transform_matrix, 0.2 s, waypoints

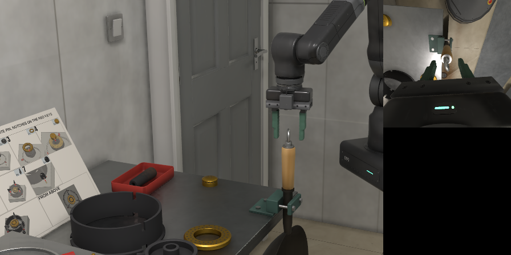R 469 135 220, -1 0 -100, -79 61 0, 55. Base. Camera 1131 1500 688, -27 -92 -28, -96 29 -3
matrix: -0.611 -0.791 -0.005 0.469 -0.791 0.611 -0.004 0.135 0.006 0.002 -1.000 0.220; gripper: 0.055
base: 0.000 0.000 0.000

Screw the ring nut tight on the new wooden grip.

matrix: -0.611 -0.791 0.000 0.469 -0.791 0.611 0.002 0.134 -0.001 0.001 -1.000 0.225; gripper: 0.059
